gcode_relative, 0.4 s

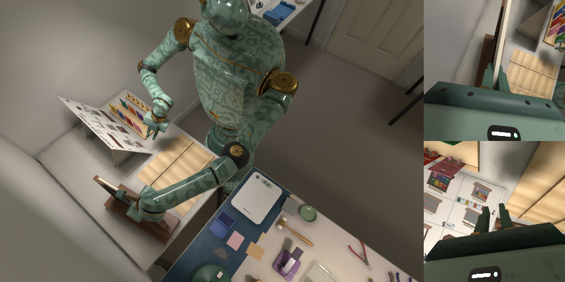R 414 -174 120, 47 -13 -87, -43 83 -35, 22. L 670 97 275, 14 -58 -81, -97 -23 0, 8. Base. Camera 668 477 1156, -36 -34 -87, -68 73 0

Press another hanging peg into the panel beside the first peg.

T1 G91 G1 X-51.8 Y-55.0 Z-4.4 A0.6 B15.3 C-4.1 S21.6
T2 G91 G1 X0.0 Y0.0 Z0.0 A0.0 B0.0 C0.0 S0.0
